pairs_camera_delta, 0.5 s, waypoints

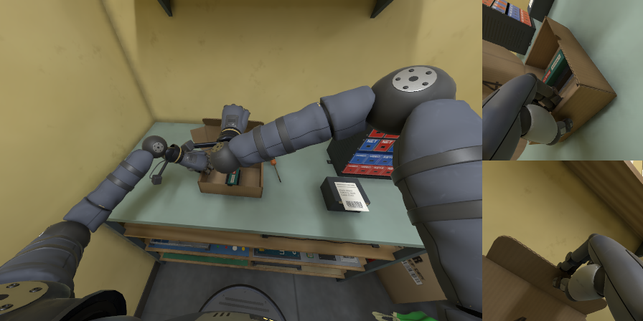R -27 -133 546, 8 -11 99, 5 -99 -12, 0, tips 15 41 124, 21 52 126, 5 53 125, -13 53 122, -28 55 110. L -155 48 677, 9 38 92, -99 -4 11, 5, tips 15 -38 123, 20 -57 124, 4 -58 124, -12 -58 121, -28 -58 109. Base. Head 7 46. Camera 571, 0 -70 -72

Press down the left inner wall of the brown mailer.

R: position x=-1 y=+30 z=+8 rotation rx=+18.8 ry=+1.3 rz=-0.9 thumb thumb_x=+7 thumb_y=+42 thumb_z=-25 index index_x=-2 index_y=-25 index_z=-13 middle middle_x=+0 middle_y=-9 middle_z=-4 ring ring_x=+2 ring_y=-7 ring_z=-3 little little_x=+1 little_y=-5 little_z=-2 | L: position x=+0 y=+0 z=+0 rotation rx=+0.0 ry=+0.0 rz=-0.1 grip=-5 thumb thumb_x=+1 thumb_y=-18 thumb_z=-7 index index_x=+0 index_y=+10 index_z=-4 middle middle_x=+0 middle_y=+5 middle_z=-2 ring ring_x=+0 ring_y=+4 ring_z=-2 little little_x=+0 little_y=+0 little_z=+0 | base forward=+0 left=+0 turn_left=+0.0
